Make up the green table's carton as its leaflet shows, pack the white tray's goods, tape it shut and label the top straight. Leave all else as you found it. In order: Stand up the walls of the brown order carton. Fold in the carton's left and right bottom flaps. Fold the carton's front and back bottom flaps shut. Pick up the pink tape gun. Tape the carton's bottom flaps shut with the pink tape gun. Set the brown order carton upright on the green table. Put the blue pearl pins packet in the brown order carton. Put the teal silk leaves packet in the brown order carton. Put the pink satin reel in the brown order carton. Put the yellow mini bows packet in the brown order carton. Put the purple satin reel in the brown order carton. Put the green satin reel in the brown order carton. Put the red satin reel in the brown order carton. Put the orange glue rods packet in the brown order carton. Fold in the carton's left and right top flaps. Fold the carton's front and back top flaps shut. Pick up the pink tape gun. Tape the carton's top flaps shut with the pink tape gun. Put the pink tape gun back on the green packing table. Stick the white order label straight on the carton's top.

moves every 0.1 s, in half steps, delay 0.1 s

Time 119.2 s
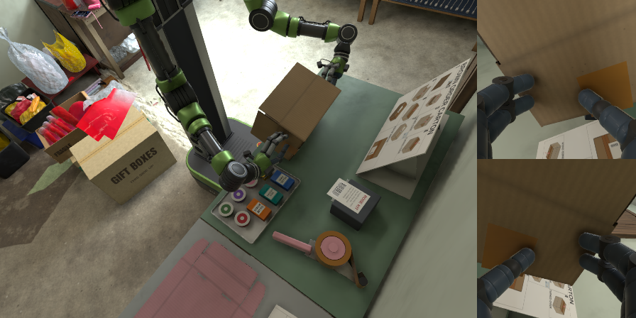C557 R509716398572495569490401503043t500469645i512530647m488530646e422680431 L555715458453495412506599491044t500531645i512470646m488470646e499680533

R516504503530516532500t500499501 L503504482521484537500
R516506503530516532500 L503506482522484538500
R516510503528516533500 L501510482522484538500
R516512503528518533500 L501512482523484536500
R516514503526518532500 L501516482523484536500
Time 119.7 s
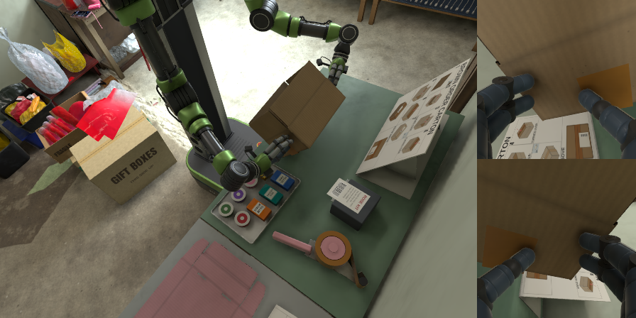C557 R511717396581500559512402484043t500470645i512530647m488530646e423680431 L557717456465500406481598508043t500531645i512470646m488470646e500679533

R518518503525518534500t500498501 L501518482525484536500i500501500
R518520503525516534500t500498501 L501522482525482534500
R518524503525516534500t500498502 L503524482525482534500
R518528503525516536500t500497502 L503526482526484532500
R518530503523518536500i500499500 L504528480528484533500t500502502
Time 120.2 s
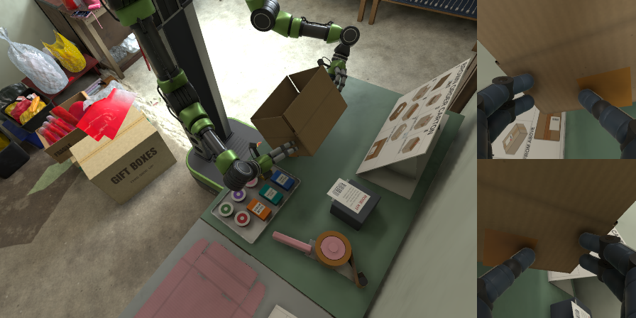C557 R514722393586512550533412465043t500470646i512530647m488530646e424680430 L560722454475512404458588522042t500530645i512470646m488470646e502679532

R518532503522516538500 L502532480528484533500
R518534503522516538500 L502536480528484533500t500504502
R520538504521516537500t500496501 L502538480530484532500
R520544504521516537500 L502544480530486532500t500505501
R520550504520516539500 L502550480531486530500t500506501
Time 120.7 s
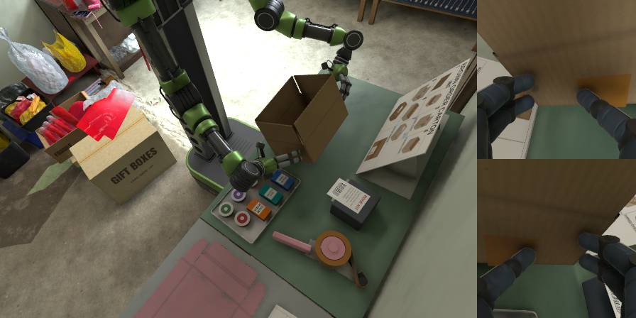C557 R516730391585530543550429450042t500470646i512530647m488530646e428678426 L563730452481530406439571535041t500529645i512471646m488470646e507677529

R520554504520514539500t500495501 L502554480531486530500
R520552504519512537500 L504554480532486528500
R515538506513510527500t500494501 L499540483523490521500t500505501
R510522507 L496522486511494513500
R500508500 L498508499
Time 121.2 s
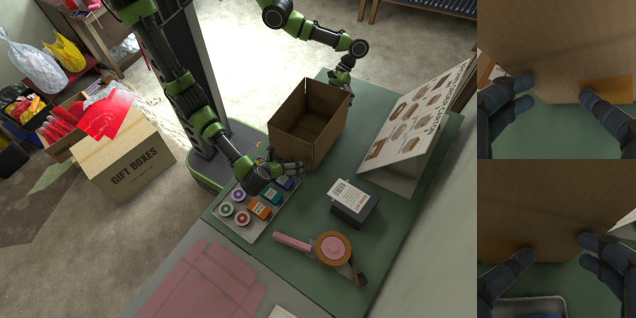C557 R518739390580545540560447440043t500469645i512530647m488530646e434675421 L565739450482545413426553542044t500531645i512471646m488470646e514673524

R490502491 L504500514
R480496476 L517494528
R471492463t500498500 L527490537t500501500
R476490468t500502499 L522490531t500497499
Rt500504499
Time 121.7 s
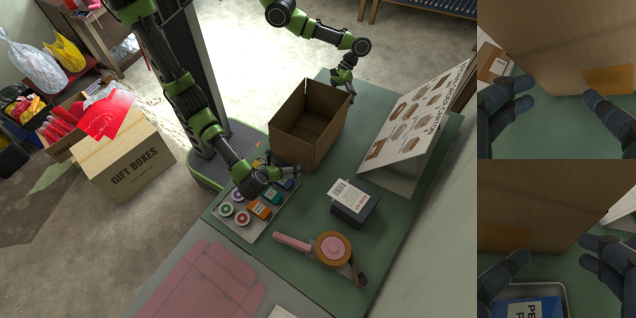C557 R515739385580544540559448439047t500466646i512530647m488530646e433674418 L568739455482544412425552541046t500534646i512471646m488470646e517671525

R493496496 L502496509
hold
Lt500499500
hold
R499494502 L499496502
R499486502e504484495 L499486502e505484497
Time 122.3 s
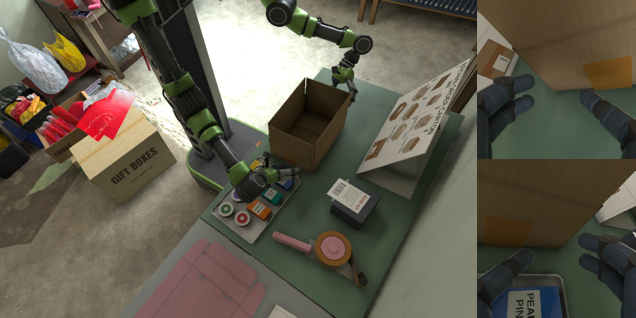C557 R514738384580544540559448439044t500469645i512530647m488530646e433674418 L569738456482544412425552541044t500531645i512471646m488470646e517671525

R498470501e504468495 L499470502e505468497
R498454501e504452495 L498454501e505452497
R498440501e503446497 L498440501e501446498
R498430501e501444498 L498430501e498446499
R498434501e502444499 L498432501e500444500
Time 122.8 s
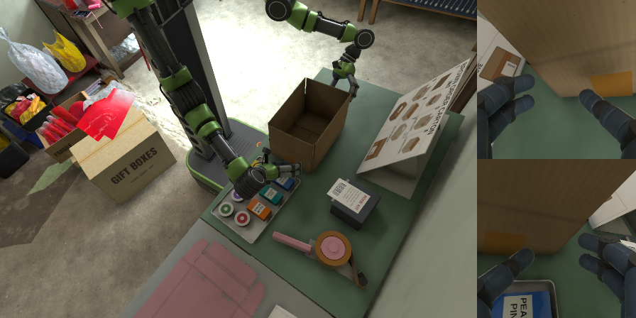C557 R514729384580544540559448439044t500469645i512530647m488530646e433666418 L569729456482544412425552541044t500531645i512471646m488470646e517663526

R499438502e503442497 L498438499e502442499
R499440502e504442495 L500440500e505442497
R500442500e504442495 L500442500e505442497
R498444501e504442495 L499444502e505442497
R498444501e504442495 L498444501e505442497
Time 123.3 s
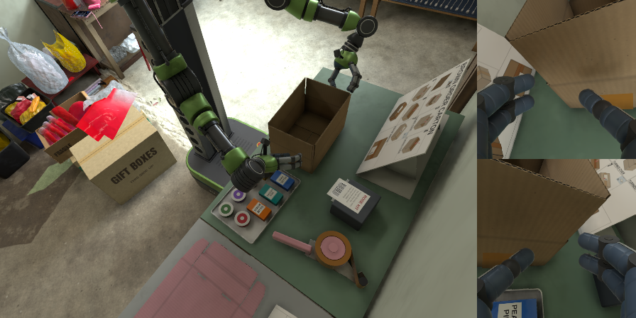C557 R514717384580544540559448439044t500469645i512530647m488530646e433655418 L569717456482544412425552541044t500531645i512471646m488470646e516652526

R498442501e504442495 L498442501e505442497
R498442501e504442495 L498442501e505442497
R499446502e506440493 L498446501e505442497
R499454502e507438491 L498456501e509438496
R499470502e507452490 L499470502e512452495
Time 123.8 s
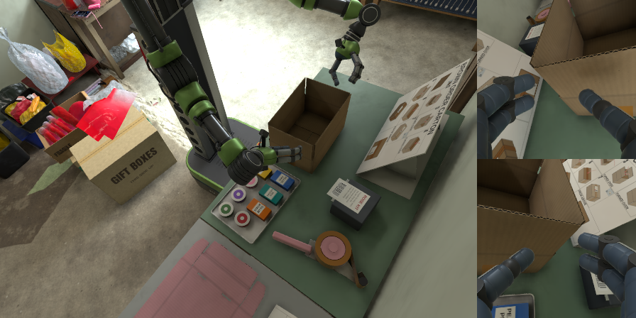C557 R514706384580544540559448439044t500469645i512530647m488530646e433643418 L569706456482544412425552541044t500531645i512471646m488470646e517640526

R498484501
hold
L498496501
hold
hold
B501499501
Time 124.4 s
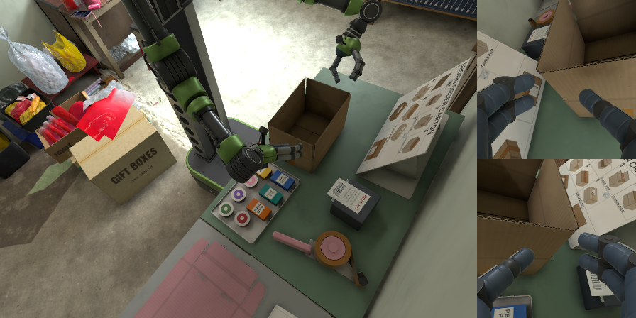C557 R514704384580544540559448439044t500469645i512530647m488530646e433640418 L569704456482544412425552541044t500531645i512471646m488470646e517637525

B504491508
B511478520
B519466532
B524459539
R499504489502500501500 B524458538
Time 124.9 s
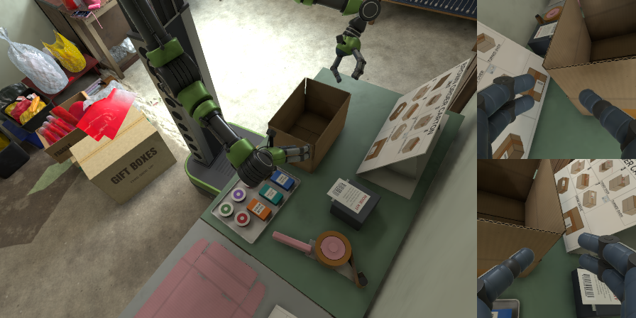C557 R523704378577544547564448444044t500469645i512530647m488530646e440640403 L572704454490544411422552534044t500531645i512471646m488470646e514637518

B519465532
B512478521
hold
hold
hold
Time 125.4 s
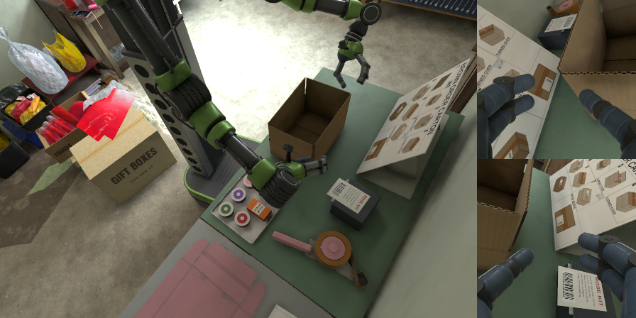C557 R530705372573544552568448448044t500469645i512530647m488530646e444640394 L574704451495544410420552530044t500531645i512471646m488470646e511637513

hold
hold
hold
hold
hold
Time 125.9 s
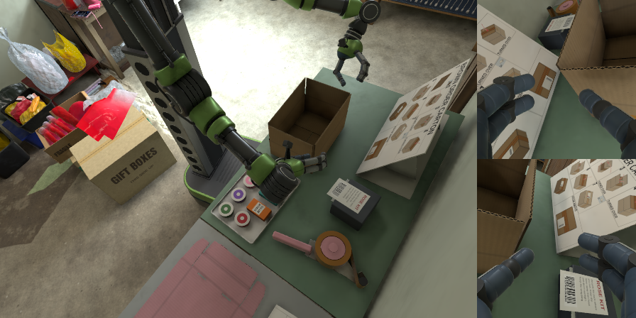C557 R530705372573544552568448448044t500469645i512530647m488530646e445640393 L574704451495544410420552530044t500531645i512471646m488470646e512637513

hold
hold
hold
hold
hold
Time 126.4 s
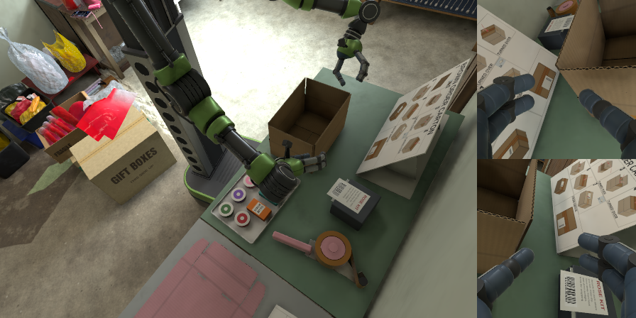C557 R530704373573544552568448448044t500469645i512530647m488530646e445640394 L574704452495544410420552529044t500531645i512471646m488470646e512637513

R486518504507524512500t500496500i500504500m500504500 L516500532497516480500
R473534513513546527500 L533500568493532460500
R461548520519564537500i500504500 L545498596491546445500
R460550522520572539500 L546496599493550444500
R458550521522574540500 L533498574497538460500
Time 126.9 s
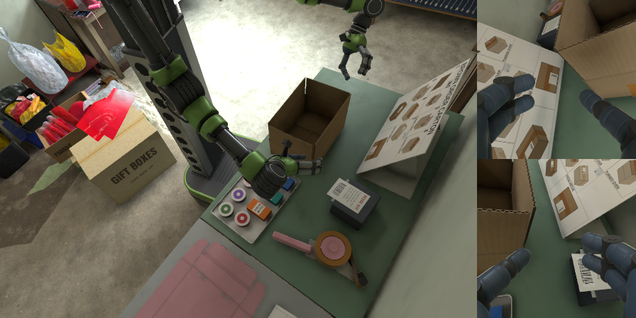C557 R526711374578554533556465425051t500465645i512533647m488533646e437645402 L580704464487542410443571541044t500531645i512471646m488470646e518633516

R459550519522574540500 L516498540500522477500
R458550517521574542500
R456548516521574542500 L499498502501502496500
R455546518521574542500
R455544518522574540500
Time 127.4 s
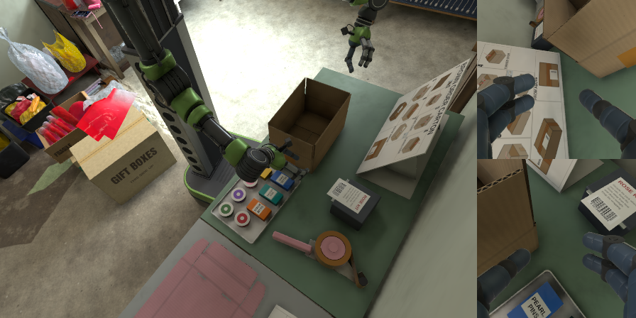C557 R517722377568573503516489402052t500465645i512534647m488533646e425649416 L582704469483543411454576546044t500531645i512471646m488470646e521632517

R455544520520574539500
R453544518520574539500
R451544519520574539500
R449544517520574539500
R449546517520576539500
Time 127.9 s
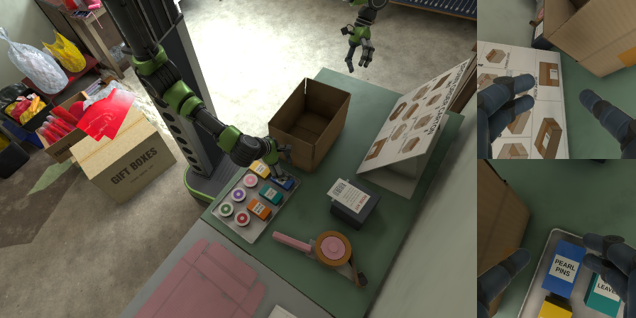C557 R508732381541590486465501406052t500465645i512534647m488533646e417649423 L582704469483543411454576546044t500531645i512471646m488470646e521632517

R452546515517572536500
R466532511512552524500
R479516507506528514500
hold
hold
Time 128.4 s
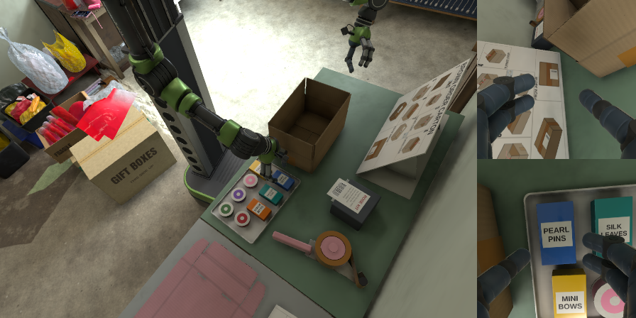C557 R501738383520597483436500423052t500465645i512534647m488533646e415649425 L582704469483543411454576546044t500531645i512471646m488470646e521632517

hold
hold
R498526501
R498552501
R498564501
R498558501
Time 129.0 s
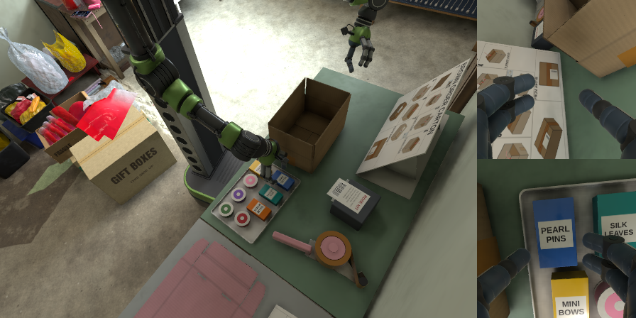C557 R501745383519597484436500423052t500465645i512534647m488533646e417649423 L582704469483543411454576546044t500531645i512471646m488470646e521632517

R498538501
hold
hold
Rt500504500i500496500m500496500
Ri500495500
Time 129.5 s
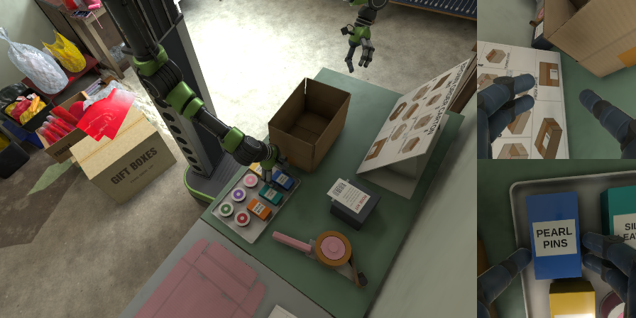C557 R501749383519597483436499423049t500467645i512533647m488533646e419649422 L582704469483543411454576546044t500531645i512471646m488470646e521632517

Rt500504500i500495500m500496500
Rt500503500
Rt500513496i500490497m500490498
Rt500523492i500483495m500483496
Rt500523492i500482495m500482495
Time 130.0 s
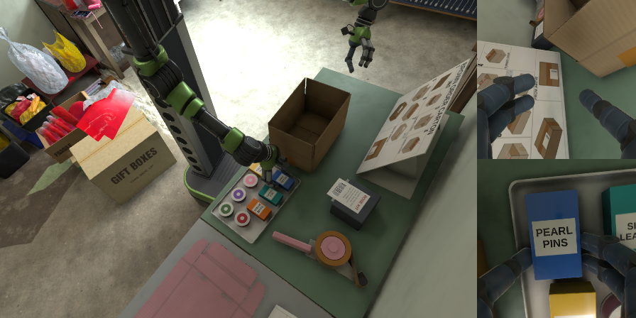C557 R501750383519597483436500423040t500472644i512529646m488529646e419649422 L582704469483543411454576546044t500531645i512471646m488470646e521632517

R498498499t500520494m500483496
R498494499t500518495i500483496m500484496
R498468499t500517495i500485496m500485496
R500436500t500516496m500486497
R506398495498500501500t500515496i500486497m500487497
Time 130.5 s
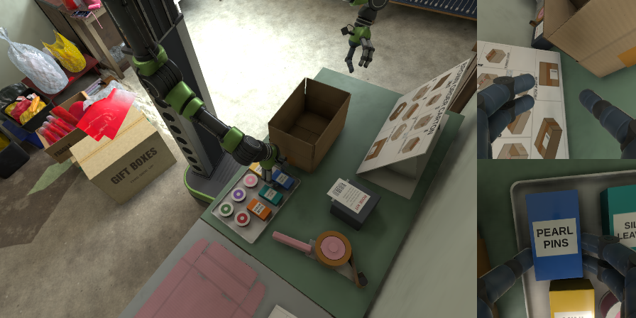C557 R501746383520597483436500423040t500472644i512529646m488529646e417649423 L582704469483543411454576546044t500531645i512471646m488470646e521632517

R510372495495500503500
R516356496492500506500t500515496i500487497
R518352503491502510500t500514496m500488497
R524354517489502509500t500514497
R528358533487504509500
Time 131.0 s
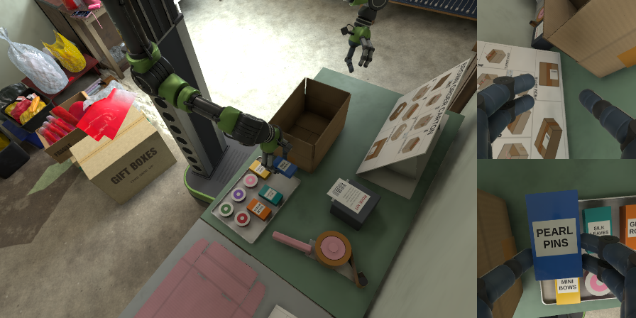C557 R504718383515596478436493424040t500472644i512529646m488529646e412649427 L582704469483543411454576546044t500531645i512471646m488470646e521632517

R540374557489502503500
R550392579492500500500i500488497
R563420599495496494500
R574444611499494489500t500512497i500489498m500490498
R580468619504492487500
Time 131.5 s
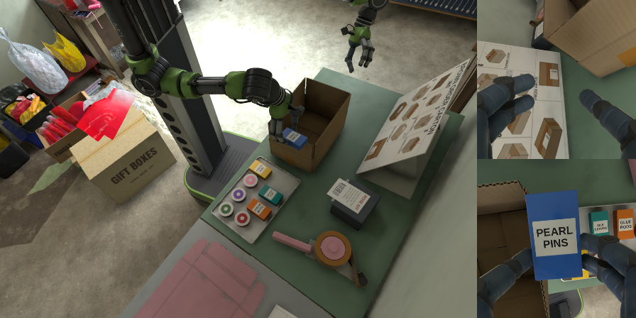C557 R516697399516595473436489424040t500472645i512529646m488529646e413649424 L582704469483543411454576546044t500531645i512471646m488470646e521632517

R584484620506492485500i500490498
R586494621506492485500
R586500621506492485500
R588502621506494487500t500511498
R583504616507494490500m500491498
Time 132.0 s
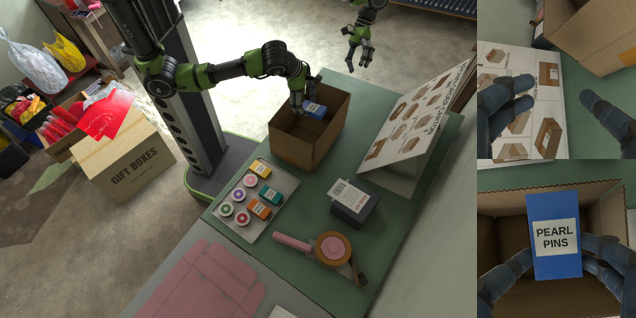C557 R534695423526594476439497420041t500471645i512529647m488529646e423649423 L582704469483543411454576546044t500531645i512471646m488470646e521632517

R559504584
Rt500511497i500491498
hold
R499500502t500510497m500492498
Rt500509498
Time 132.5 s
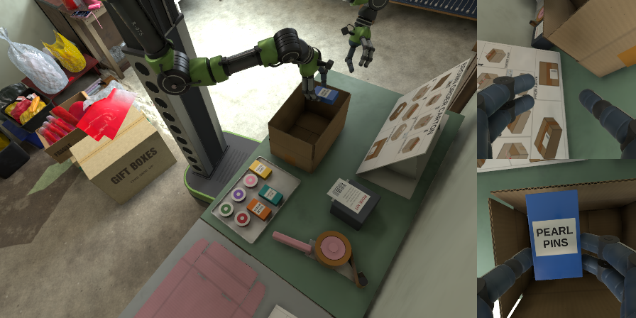C557 R542696434529594479441500419041t500471645i512529647m488529646e429648424 L583704469483543411454576546044t500531645i512471646m488470646e521632517

hold
Rt500511498m500491498
Rt500511497i500490498
R499500498
hold
hold
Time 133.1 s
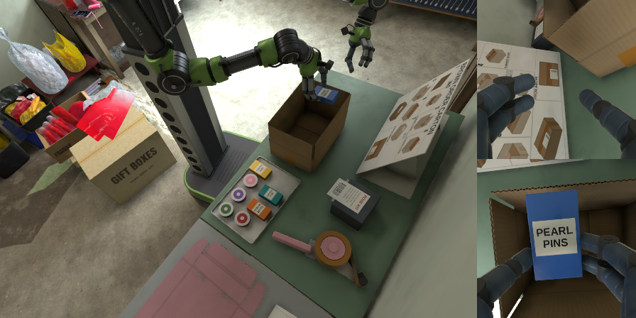C557 R542696434529594479441500419041t500471645i512529647m488529646e429648424 L583704469483543411454576546044t500531645i512471646m488470646e521632517

R497498497
hold
L496498499
hold
R500520500
R504558501501500502500
R506594502503500505500
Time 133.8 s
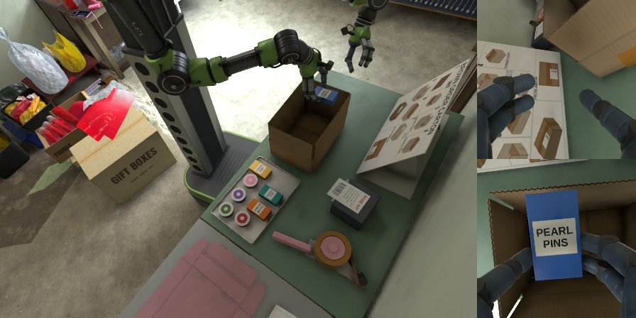C557 R543698434529594479441500419041t500471645i512529647m488529646e430648424 L582704469483543411454576546044t500531645i512471646m488470646e521632517

R508614502504500507500
R510620503507500506500
R509620505507500506500
R507620504505500506500
R505622504505500506500
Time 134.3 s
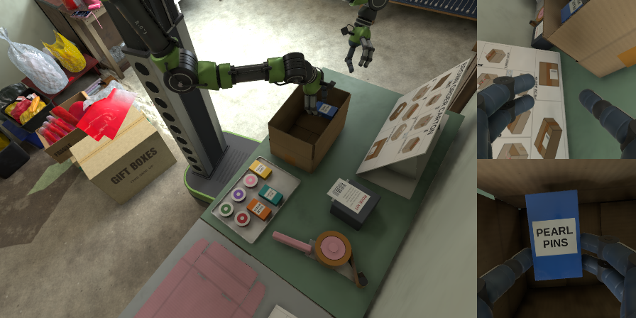C557 R545721434524596482441500419041t500471645i512529647m488529646e438647425 L582704469483543411454576546044t500531645i512471646m488470646e521632517

R503618503
R501610502503500503500
R500592500
R498570499
R498546499502502501500t500506499i500495499m500495499
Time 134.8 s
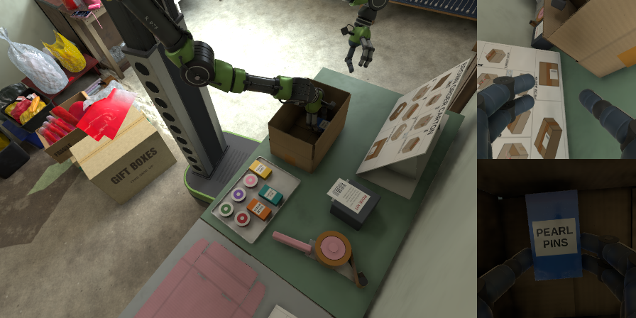C557 R546744435521596484441500419041t500471645i512529647m488529646e453642425 L582704469483543411454576546044t500531645i512471646m488470646e521632517

R496524499t500499500i500499500m500499500
Rt500499500i500502500m500502500
R496500499500500500500t500498500i500503500m500503500
Rt500497500i500504500m500504500
Rt500495500i500505500m500505500
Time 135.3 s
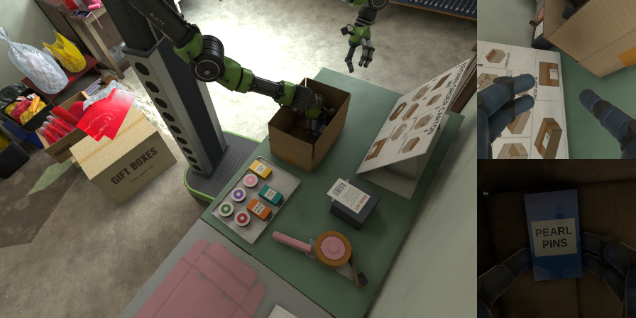C557 R546749435521597485440500420046t500469645i512531647m488531646e457640425 L582704469483543411454576546044t500531645i512471646m488470646e521632517

Rm500503500
R498498499
Ri500501500
Rm500501500
hold
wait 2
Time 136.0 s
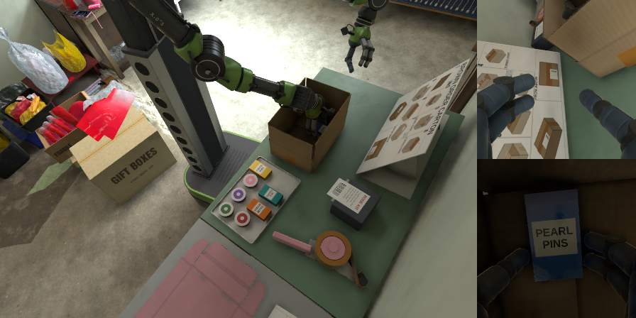C557 R546749435521597485440500420054t500464645i512535647m488535646e457640426 L582704469483543411454576546044t500531645i512471646m488470646e521632517

hold
R496496501
hold
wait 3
R496462499
R494422498499500498500
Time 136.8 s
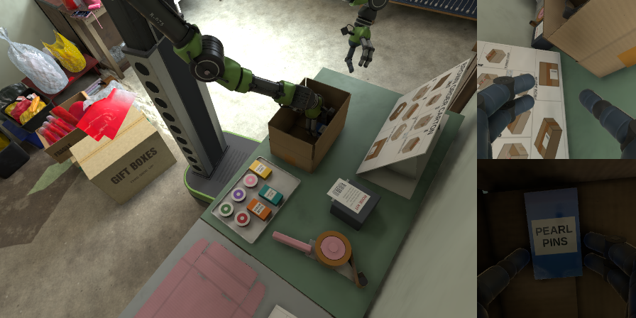C557 R546749435520597485441500420054t500464645i512535647m488535646e455641425 L582704469483543411454576546044t500531645i512471646m488470646e521632517

R491384495497500495500
R487362494495500494500
R483350493494500492500
R481344493494500492500
R479344492492500491500
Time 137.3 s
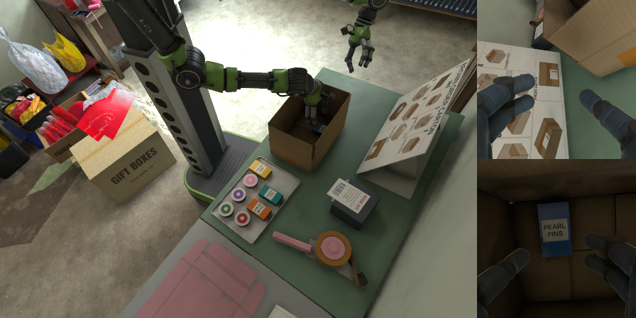C557 R545724435524595483441500419054t500464645i512535647m488535646e436647424 L582704469483543411454576546044t500531645i512471646m488470646e521632517

R479348488492500491500
R463376456492502498500t500504500i500497500m500497500
R444412419494502507500t500501500i500499500m500499500
R426448387497502512500t500505500i500496500m500496500
R416470372496500513500t500499500i500499500m500500501
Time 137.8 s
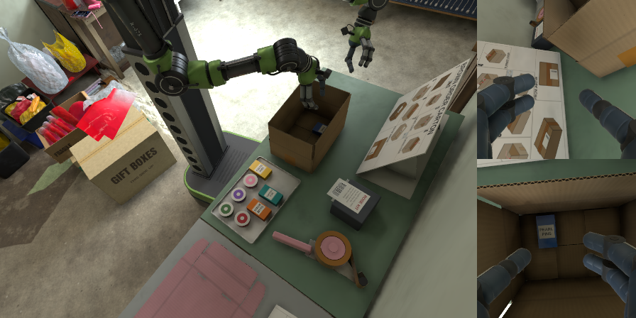C557 R538699427526594478441498420051t500466645i512534647m488534646e425649423 L582704469483543411454576546044t500531645i512471646m488470646e521632517

R410486366498500514500i500501500
R406496365499498512500i500501500m500501500
R403506366499498510500
R402520370
R402540378503500503500
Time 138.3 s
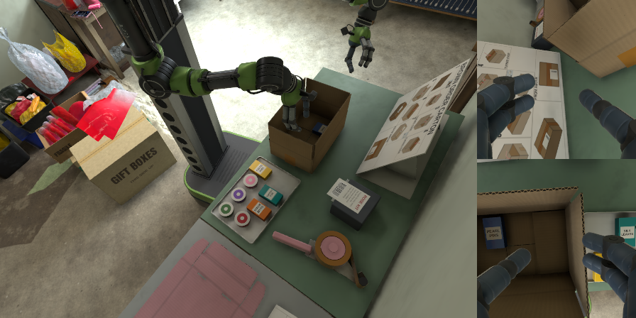C557 R519697400519596478442493419051t500465645i512534647m488534646e415649424 L582704469483543411454576546044t500531645i512471646m488470646e521632517

R405562387506500500500
R412588402507502498500
R417610414507504496500
R424626430508506494500
R430634440507508496500
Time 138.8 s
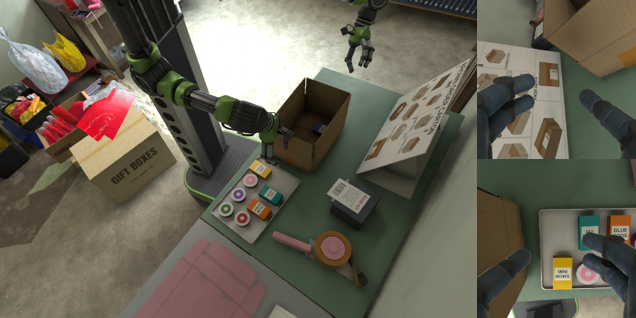C557 R501713379520596482441497419051t500465645i512534647m488534646e412649427 L582704469483543411454576546044t500531645i512471646m488470646e521632517

R436634448505510497500
R442626456500510500500
R456590471
R475548485
hold
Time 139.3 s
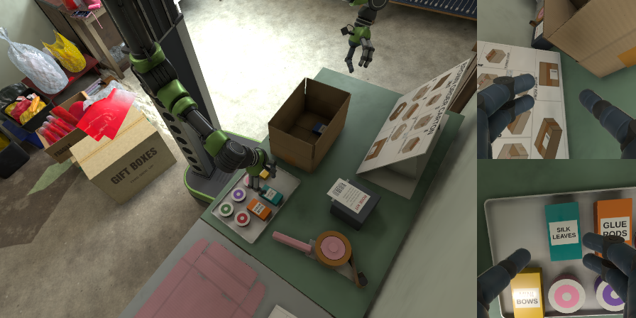C557 R490737369520597484436501423051t500465645i512534647m488534646e415649425 L582704469483543411454576546044t500531645i512471646m488470646e521632517

hold
hold
hold
R498500499
R498512499
R497536497500498500500
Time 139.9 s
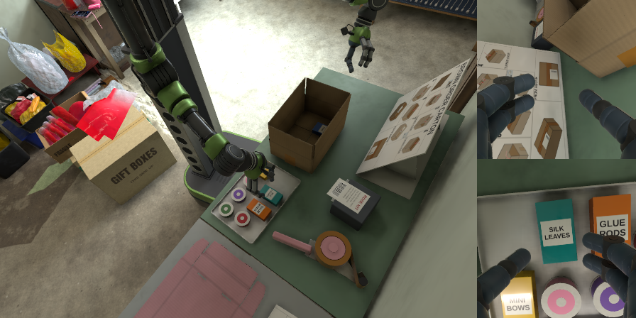C557 R489738369520597483436500423051t500465645i512534647m488534646e416649425 L582704469483543411454576546044t500531645i512471646m488470646e521632517

R495556496500496500500
R497560497
R496550499t500505500i500495500m500495500
hold
Ri500495500m500495500
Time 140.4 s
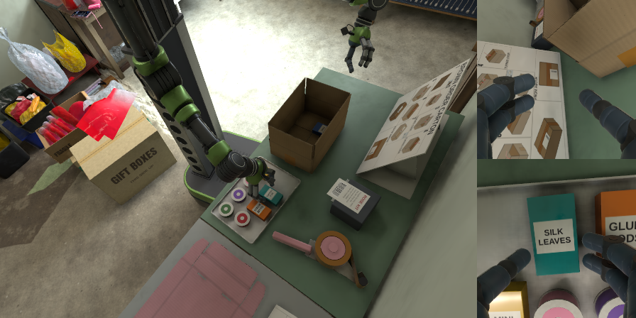C557 R489748368520597484438500422047t500467645i512532647m488531646e419649420 L582704469483543411454576546044t500531645i512471646m488470646e521632517

R498504501t500504499i500496499
Rt500516496i500488497m500488497
Rt500526491i500480494m500480494
hold
Rt500522493i500482495m500482495
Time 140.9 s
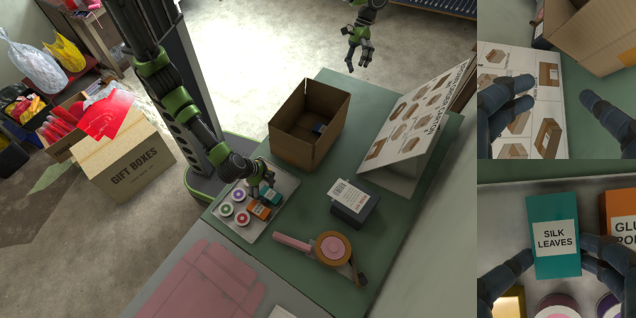C557 R489749368520597483438499422039t500472644i512528646m488528646e420649420 L582704469483543411454576546044t500531645i512471646m488470646e521632517

R498488501t500519494i500484496m500483496
R498458501t500517496i500485497m500485497
R507422506502498501500t500516496i500486497
R522388517499496504500t500515496m500486497
R541370531497492510500t500514496i500488497m500488497
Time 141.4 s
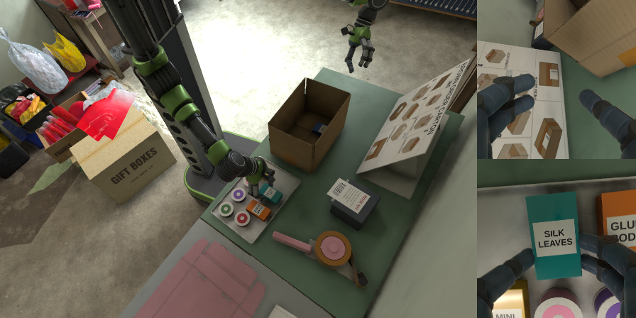C557 R489742369520597484438500422040t500472644i512528646m488528646e416649424 L582704469483543411454576546044t500531645i512471646m488470646e521632517

R554362543495492511500t500513497i500489498m500489498
R564364554493492510500t500512498i500490498
R567368563490494507500t500511498m500490498
R571376572489498503500i500490498
R572384583490500499500t500510498i500492498m500491498
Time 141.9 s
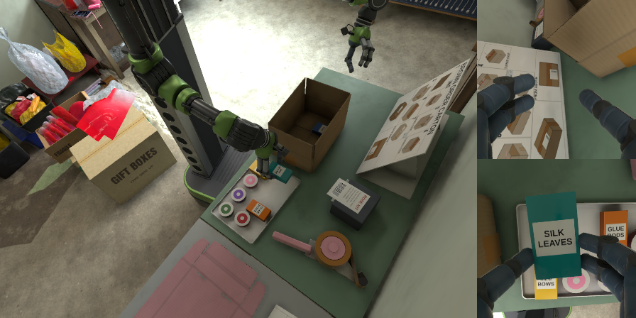C557 R501714378514597480442491419040t500471645i512528647m488529646e413649426 L582704469483543411454576546044t500531645i512471646m488470646e521632517

R575398594493502494500t500509498m500492498
R580416604496502486500t500508498i500493498m500493498
R586440614499500483500
R587466623504500480500i500493499m500493499
R586484629506498481500t500510498i500492499m500492499
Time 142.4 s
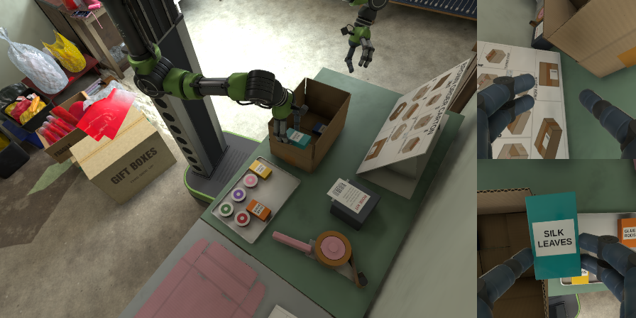C557 R519696398519595474441491420041t500471645i512529646m488529646e415649424 L582704469483543411454576546044t500531645i512471646m488470646e521632517

R580498633509500484500t500511497i500491498m500491498
R566500617508500486500
R540502578t500510498i500492498
Rt500509498m500492498
hold
